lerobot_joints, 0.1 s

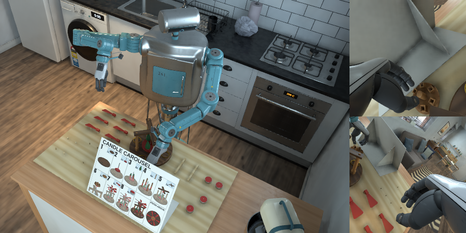R joints 102 79 -72 136 -101 86 -123, 386 -300 1202, 0 0 -100, 100 0 0, 23, tips 15 27 124, 24 66 125, 6 66 126. L joints 81 10 -84 50 60 -52 31, 663 62 993, -1 0 -100, -96 28 1, 22, tips 15 -28 124, 24 -65 125, 6 -65 125. Torso joints 389. Base. Camera 1540 286 2264, -70 -11 -70, -23 97 8
{"right_j1.pos": 101.8, "right_j2.pos": 79.2, "right_j3.pos": -71.9, "right_j4.pos": 136.5, "right_j5.pos": -101.5, "right_j6.pos": 86.5, "right_j7.pos": -123.4, "right_grip.pos": 24, "right_thumb_x.pos": 14.7, "right_thumb_y.pos": 27.4, "right_thumb_z.pos": 124.5, "right_index_x.pos": 24.1, "right_index_y.pos": 65.9, "right_index_z.pos": 125.4, "right_middle_x.pos": 6.3, "right_middle_y.pos": 65.8, "right_middle_z.pos": 125.6, "left_j1.pos": 80.8, "left_j2.pos": 9.8, "left_j3.pos": -84.1, "left_j4.pos": 50.3, "left_j5.pos": 59.8, "left_j6.pos": -51.9, "left_j7.pos": 31.4, "left_grip.pos": 23, "left_thumb_x.pos": 15.3, "left_thumb_y.pos": -28.4, "left_thumb_z.pos": 124.2, "left_index_x.pos": 23.8, "left_index_y.pos": -65.4, "left_index_z.pos": 125.2, "left_middle_x.pos": 6.2, "left_middle_y.pos": -65.5, "left_middle_z.pos": 125.2, "t1.pos": 389.0, "forward.pos": 0.0, "left.pos": 0.0, "turn_left.pos": 0.0}

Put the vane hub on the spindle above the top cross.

{"right_j1.pos": 101.8, "right_j2.pos": 79.2, "right_j3.pos": -71.9, "right_j4.pos": 136.4, "right_j5.pos": -101.5, "right_j6.pos": 86.5, "right_j7.pos": -123.4, "right_grip.pos": 25, "right_thumb_x.pos": 14.8, "right_thumb_y.pos": 27.3, "right_thumb_z.pos": 124.5, "right_index_x.pos": 24.1, "right_index_y.pos": 66.3, "right_index_z.pos": 125.4, "right_middle_x.pos": 6.3, "right_middle_y.pos": 65.3, "right_middle_z.pos": 125.7, "left_j1.pos": 80.3, "left_j2.pos": 9.1, "left_j3.pos": -84.2, "left_j4.pos": 49.3, "left_j5.pos": 59.3, "left_j6.pos": -51.1, "left_j7.pos": 31.4, "left_grip.pos": 23, "left_thumb_x.pos": 15.2, "left_thumb_y.pos": -28.6, "left_thumb_z.pos": 124.2, "left_index_x.pos": 23.8, "left_index_y.pos": -65.8, "left_index_z.pos": 125.3, "left_middle_x.pos": 6.2, "left_middle_y.pos": -64.8, "left_middle_z.pos": 125.3, "t1.pos": 389.0, "forward.pos": -0.1, "left.pos": 0.0, "turn_left.pos": 0.0}
